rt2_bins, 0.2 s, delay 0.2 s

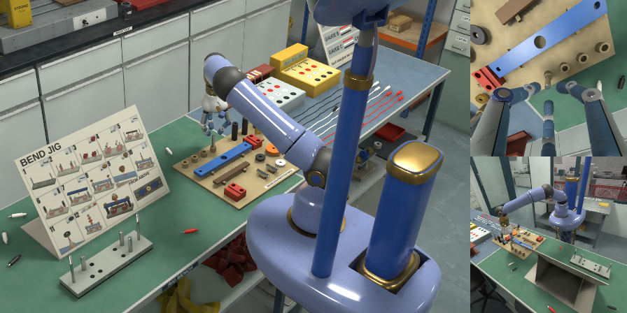R 608 -181 101, 1 -1 -100, 88 48 0, 30, tips 0 -23 147, 20 11 147, -20 12 147. Base. Camera -541 1114 1218, 51 -64 -58, -75 -66 5

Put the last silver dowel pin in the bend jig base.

0 127 128 115 128 128 126 220 128 130 128 126 127 128 130 127 128 128 128 128
